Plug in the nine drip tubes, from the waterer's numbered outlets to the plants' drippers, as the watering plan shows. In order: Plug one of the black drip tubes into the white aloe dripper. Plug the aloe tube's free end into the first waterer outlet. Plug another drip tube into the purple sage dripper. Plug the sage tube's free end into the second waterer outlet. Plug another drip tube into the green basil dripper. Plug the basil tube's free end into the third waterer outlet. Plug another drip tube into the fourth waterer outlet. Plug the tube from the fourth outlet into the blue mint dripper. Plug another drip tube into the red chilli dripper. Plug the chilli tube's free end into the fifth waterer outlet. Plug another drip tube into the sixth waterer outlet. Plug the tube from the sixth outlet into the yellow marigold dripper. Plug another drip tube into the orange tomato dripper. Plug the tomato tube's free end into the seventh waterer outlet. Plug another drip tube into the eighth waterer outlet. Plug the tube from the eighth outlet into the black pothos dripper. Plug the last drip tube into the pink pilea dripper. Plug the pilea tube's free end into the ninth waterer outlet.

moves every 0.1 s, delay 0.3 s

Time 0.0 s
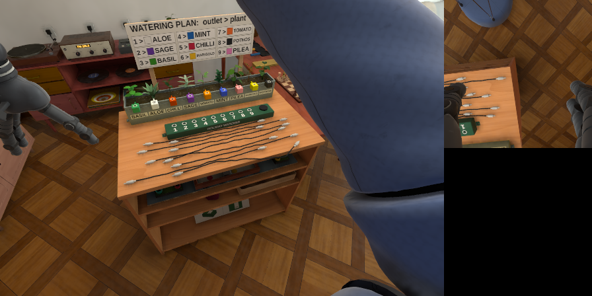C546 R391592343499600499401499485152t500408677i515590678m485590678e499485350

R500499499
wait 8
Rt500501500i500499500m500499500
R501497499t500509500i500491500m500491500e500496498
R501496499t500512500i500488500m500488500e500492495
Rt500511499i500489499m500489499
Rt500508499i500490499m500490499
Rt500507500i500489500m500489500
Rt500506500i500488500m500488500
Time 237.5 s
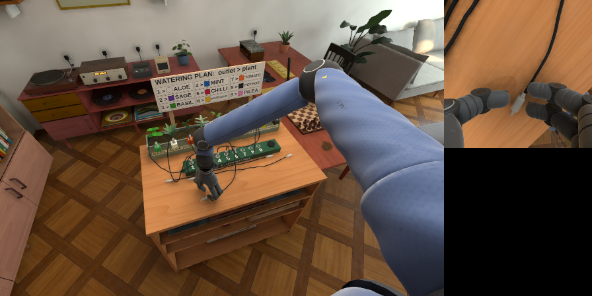C547 R482722383498600497579500439022t500477659i515522660m485522660e570570380

R499499500500499500500
hold
R500499499
R500499499
hold
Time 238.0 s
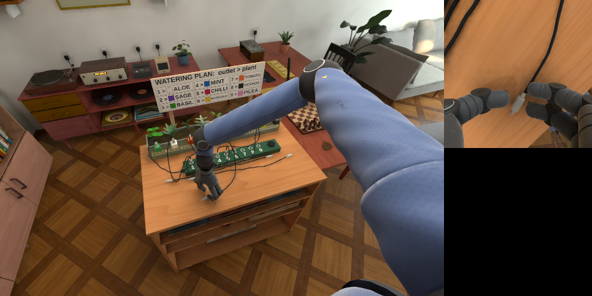C547 R482721383498600497579500439022t500477659i515522660m485522660e570570380

hold
R499499499500501500500
R499499498500503500500
R500499498501506500500
R500499497501511499500
R500499495500516499500
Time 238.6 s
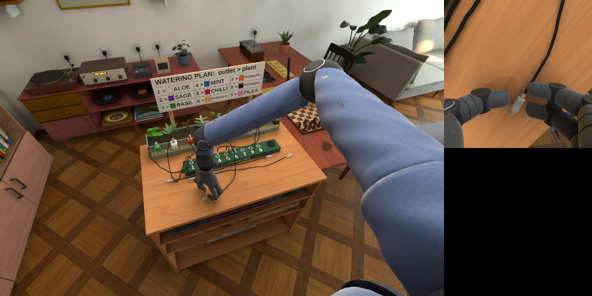C547 R482722383498600497579500439022t500477659i515522660m485522660e570570380

R500499494500517500500
R500499493500517500500
R500499493500517500500
R500499495500517500500
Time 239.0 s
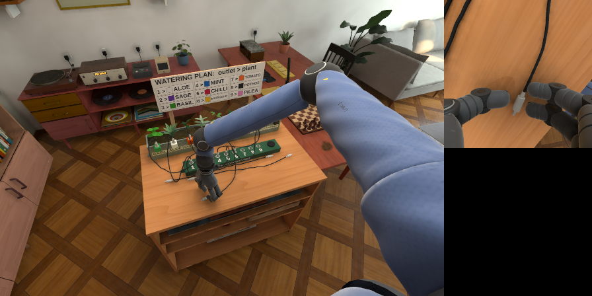C547 R482722382498600498569500428022t500477659i515522660m485522660e572572379

R500499497501513500500
R499499498500508500500
R499499498
R499499499500501500500
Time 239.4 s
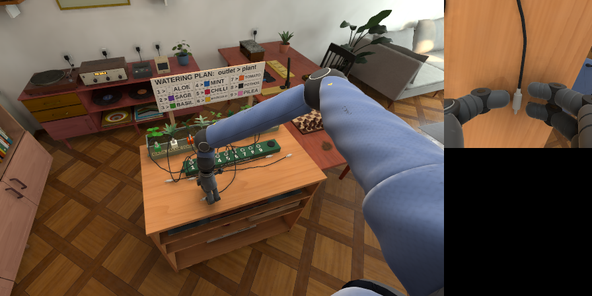C547 R482722380497600498548500413022t500477659i515522660m485522660e575576378

hold
hold
R499503499
R498507499500499500500
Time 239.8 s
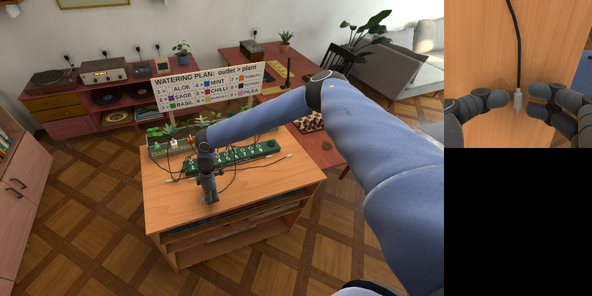C547 R482722380497600498542500409022t500477659i515522660m485522660e576577378

R498511499500498499500e493505500
R499512500501498499500t500504500i500496500m500496500
R499509499501498500500t500505500i500495500m500495500
R499505499i500495500m500495500
R499502499t500504500i500495500m500495500
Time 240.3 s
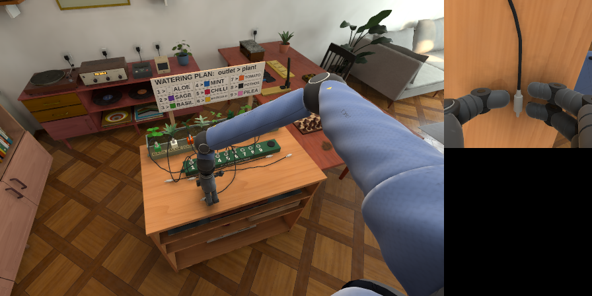C547 R482725380497600498543500410022t500477659i515522660m485522660e574579378

R499501499500500500500i500495500m500495500
Rt500503500i500495500m500495500
Rt500499500i500495500m500499500
Rt500498500i500496500m500501500
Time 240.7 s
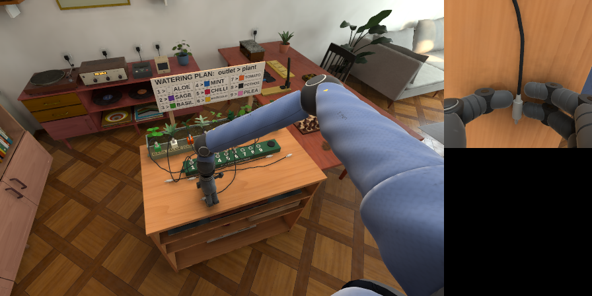C547 R482728380497600499545500410012t500482659i515517660m485516660e574580378

Ri500495500
hold
Ri500496501
Ri500496501
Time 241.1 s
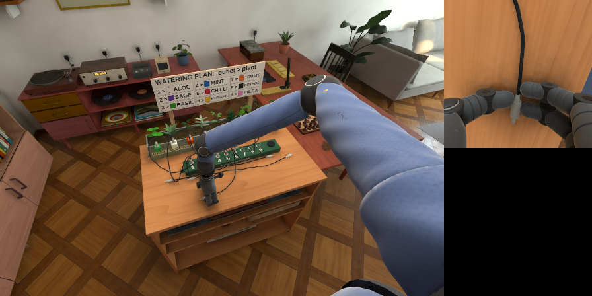C546 R482728380497600499545500411007t500483658i515511660m485514660e574580378

Ri500496501
R499500499i500496500
Rt500506498i500497498m500495498
R499497499t500512494i500493495m500490495
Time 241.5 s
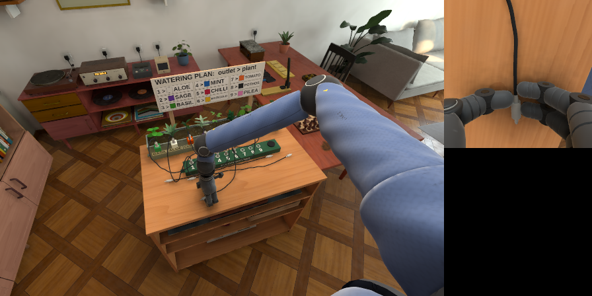C546 R482728380497600499545500410006t500482658i515507660m485515660e573580378

R499494499t500516491i500490493m500487493
R499488499t500514492i500491494m500488494
R499485499t500509496i500494497m500491496
R499488499t500506498i500496499m500494498
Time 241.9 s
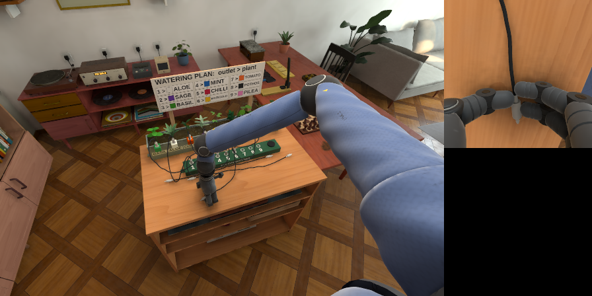C547 R482728380497600499545500411002t500484658i515504659m485514660e574580378

Ri500496498
Rm500493497
Ri500495497
R500498499
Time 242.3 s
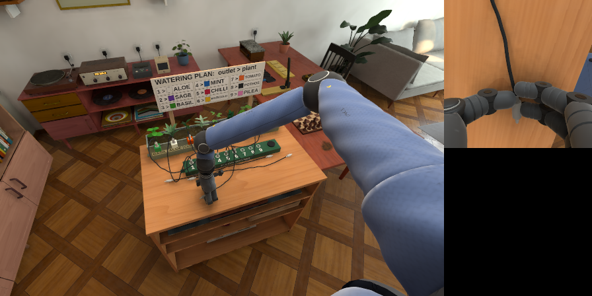C547 R482723380497600499545500410001t500486658i515504659m485514660e575578378

R500493498502502502500
R500485498505505504500
R501472498509508507500
R501462497511510510500e539485495
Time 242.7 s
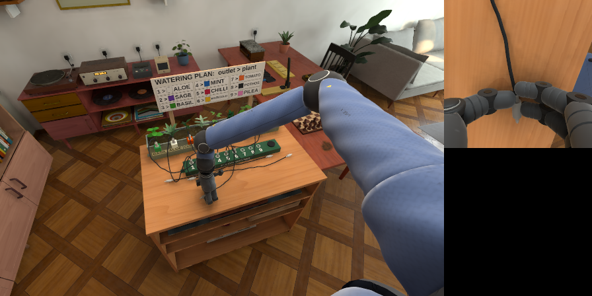C547 R482723380497600499544500410001t500486658i515504660m485514660e575577378

R501463497511511512500t500508496i500494497m500492496e542487493
R500472497510514512500t500509495i500493496m500491496
R499486498502527511500t500511494i500492495m500489495
R499495499494541511500t500512493i500491494m500488494
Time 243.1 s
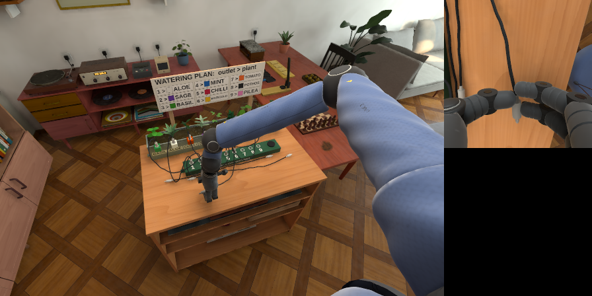C547 R482710380486598513532517407001t500486658i515504660m485514660e586573377

R498500500490547511500t500514492i500489494m500487493e513521492
R499500499489549511500t500515491i500488493m500486493
R499499499490549511500
R500499498490549511500e510522491
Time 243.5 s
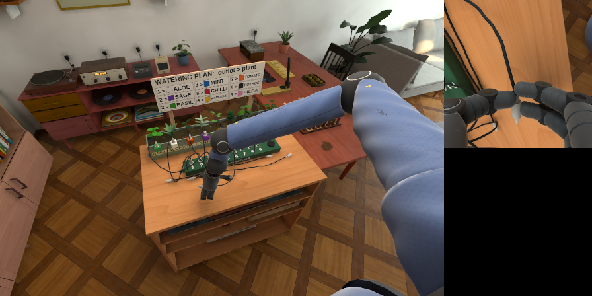C546 R482705380479595522484518403000t500486658i515504659m485513660e598576374

R499499498489549511500
R498499499489549511500
R499499499489549511500e507519491
R499499499490549511500
